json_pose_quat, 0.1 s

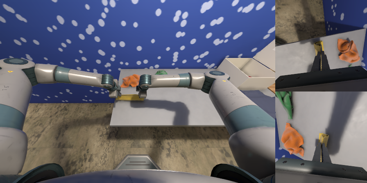R 626 -19 87, 37 11 -92, -93 -1 -38, 5. L 626 153 86, 37 -10 -92, 93 1 37, 5. Base. Head 0 49. Camera 135 1 690, 66 0 -75, 0 -100 0
{"right": {"position": [0.626, -0.019, 0.087], "rotation": [0.171, -0.705, 0.681, -0.099], "gripper": 0.005}, "left": {"position": [0.626, 0.153, 0.086], "rotation": [0.169, 0.698, 0.689, 0.098], "gripper": 0.005}, "base": [0.000, 0.000, 0.000], "head": [0.002, 0.850]}

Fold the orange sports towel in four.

{"right": {"position": [0.605, -0.019, 0.069], "rotation": [0.210, -0.698, 0.670, -0.140], "gripper": 0.000}, "left": {"position": [0.605, 0.153, 0.068], "rotation": [0.211, 0.690, 0.678, 0.139], "gripper": 0.000}, "head": [0.002, 0.849]}
